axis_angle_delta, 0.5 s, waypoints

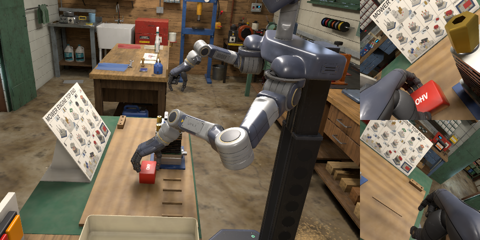R 408 -342 225, 0 0 -100, 100 1 0, 24, tips 15 19 124, 15 74 125, 6 43 74, -9 41 66, -22 39 59. L 522 149 68, 0 0 -100, -100 3 0, 53, tips 14 -9 124, 22 -77 125, 4 -78 125, -12 -78 122, -27 -73 109. Base. Camera 456 1158 722, -4 -91 -41, -100 2 6

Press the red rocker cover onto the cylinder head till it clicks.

right position: 0.0 0.0 0.0; gripper: 2.4; thumb: 0.0 0.0 0.0; index: 0.0 -0.1 0.0; middle: 0.0 0.0 -0.1; ring: 0.0 0.0 0.0; little: 0.0 0.0 -0.1
left position: -1.0 -2.6 12.6; rotation: -0.46 -0.88 0.13 0.1; gripper: 3.9; thumb: 0.3 -3.4 -0.7; index: -0.2 2.0 -0.5; middle: 0.0 0.9 -0.2; ring: -0.1 0.5 -0.1; little: 0.0 0.0 0.0
base: 0.0 0.0 0.0
